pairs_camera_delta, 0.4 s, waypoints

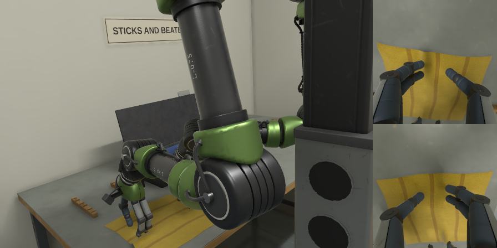R -2 241 948, 8 97 23, 68 11 -72, 41, tips 0 -30 146, 12 28 146, -12 29 147. L -141 283 824, 8 97 23, -69 -11 72, 42, tips 0 30 145, 12 -29 147, -12 -29 146. Base. Camera 1295, -8 -97 -24

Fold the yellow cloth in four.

R: position x=+2 y=+21 z=+5 rotation rx=+0.4 ry=+0.0 rz=-0.3 grip=+1 thumb thumb_x=+0 thumb_y=+0 thumb_z=+0 index index_x=+0 index_y=+0 index_z=+0 middle middle_x=+0 middle_y=+0 middle_z=+0 | L: position x=+1 y=+21 z=+6 rotation rx=+0.3 ry=+0.4 rz=+0.4 grip=-1 thumb thumb_x=+0 thumb_y=+0 thumb_z=+0 index index_x=+0 index_y=+0 index_z=+0 middle middle_x=+0 middle_y=+0 middle_z=+0 | base forward=+0 left=+0 turn_left=+0.0
